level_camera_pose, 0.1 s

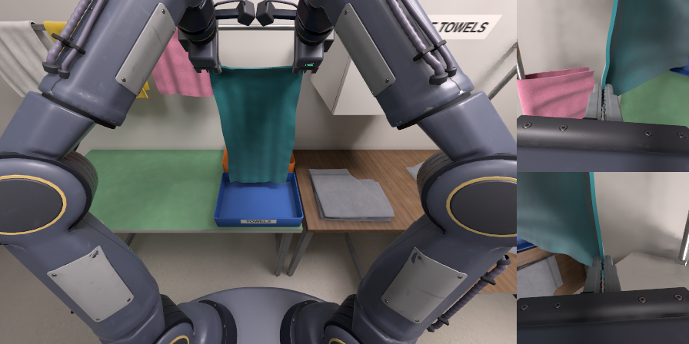R 97 119 493, 0 68 74, 0 -74 68, 3. L -106 119 495, 0 68 73, 0 73 -68, 3. Base. Head 0 45. Camera 623, 0 71 71, 100 0 0
R524530373500568574500426568003 L474530374500568573500573432003 B500500500 E500500

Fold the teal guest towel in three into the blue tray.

R524533374500570572500428570000 L474533375500569572500572431003
